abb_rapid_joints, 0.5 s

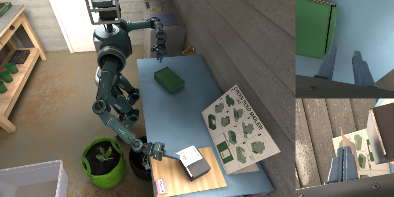R joints -27 67 34 59 -5 25 -16, 421 -794 157, 95 -30 0, 0 0 -100, 0. L joints 89 17 -80 106 92 -99 121, 378 5 147, 0 0 -100, -53 85 0, 28. Torso joints 389. Base. Camera 273 -1117 975, 1 65 -76, 100 -1 0
T_ROB_R: MoveAbsJ [-27.3,67.0,33.8,58.9,-5.2,24.9,-15.8], vmax, fine, tool0;
T_ROB_R: g_MoveTo 0.3;
T_ROB_L: MoveAbsJ [89.3,17.0,-80.0,105.7,92.0,-99.4,120.9], vmax, fine, tool0;
T_ROB_L: g_MoveTo 28.4;
Set_torso [388.9];
Set_base [0.0,0.0,0.0];

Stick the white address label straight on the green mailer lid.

T_ROB_R: MoveAbsJ [-23.9,65.0,27.0,81.0,-6.3,9.2,-16.2], vmax, fine, tool0;
T_ROB_R: g_MoveTo 0.0;
T_ROB_L: MoveAbsJ [89.3,17.0,-80.0,105.8,92.0,-99.4,120.9], vmax, fine, tool0;
Set_base [0.0,0.1,0.0];
